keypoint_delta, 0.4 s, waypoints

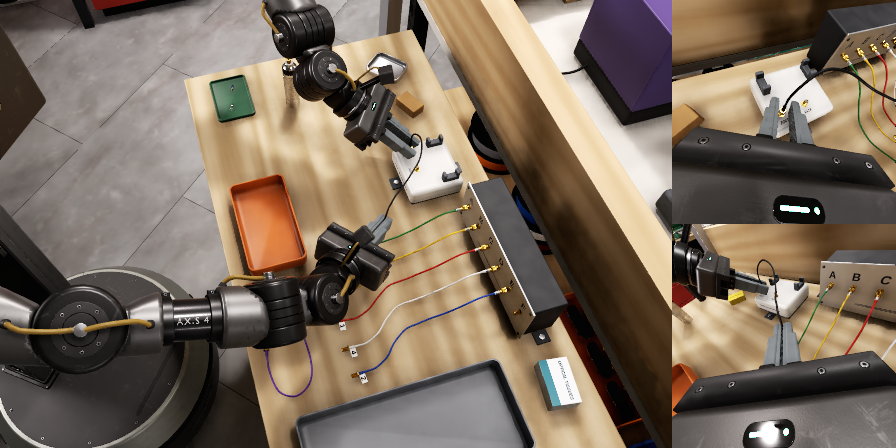R 64 879 522, 50 34 79, 84 0 -54, 1. L 120 902 697, 76 60 -26, -32 0 -95, 15. Camera 1758, -1 86 51, 100 1 0

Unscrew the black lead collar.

R500500500504501497497501502 L553500558376498404418498367
